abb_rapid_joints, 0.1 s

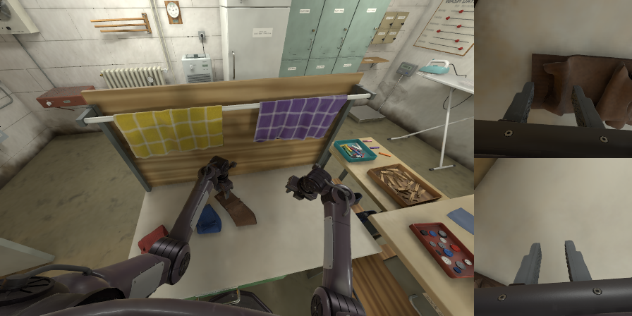R joints 15 -4 10 93 -58 -85 69, 564 -176 911, 35 13 -93, -30 -92 -24, 30. L joints 24 -4 -3 68 -18 -92 -15, 567 148 829, -1 -2 -100, -61 -79 2, 47. Torso joints 811. Base. Head 9 45. Camera 137 12 1524, 70 11 -71, 15 -99 0
T_ROB_R: MoveAbsJ [14.6,-3.7,9.9,92.9,-58.5,-84.6,69.3], vmax, fine, tool0;
T_ROB_R: g_MoveTo 29.6;
T_ROB_L: MoveAbsJ [24.2,-3.6,-3.4,67.6,-18.5,-92.3,-14.6], vmax, fine, tool0;
T_ROB_L: g_MoveTo 47.5;
Set_torso [810.7];
Set_base [0.0,0.0,0.0];
Set_head [8.5,44.6];

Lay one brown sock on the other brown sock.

T_ROB_L: MoveAbsJ [24.6,-3.5,-3.4,65.8,-18.4,-91.2,-14.8], vmax, fine, tool0;
Set_base [0.0,-0.1,0.0];
